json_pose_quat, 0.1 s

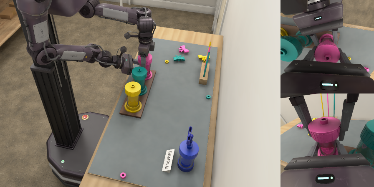R 365 110 873, 88 32 -36, 34 -94 0, 56. L 367 112 919, 0 0 -100, -5 100 0, 70. Base. Camera 614 -995 1823, -17 69 -71, 97 24 1
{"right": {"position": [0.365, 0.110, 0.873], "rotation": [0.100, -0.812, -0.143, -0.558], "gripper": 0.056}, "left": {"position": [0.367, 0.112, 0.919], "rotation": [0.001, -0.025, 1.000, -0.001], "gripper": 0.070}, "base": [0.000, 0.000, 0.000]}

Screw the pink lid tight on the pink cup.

{"right": {"position": [0.365, 0.110, 0.872], "rotation": [0.099, -0.812, -0.142, -0.558], "gripper": 0.047}, "left": {"position": [0.368, 0.113, 0.918], "rotation": [0.000, 0.205, 0.979, -0.002], "gripper": 0.060}}
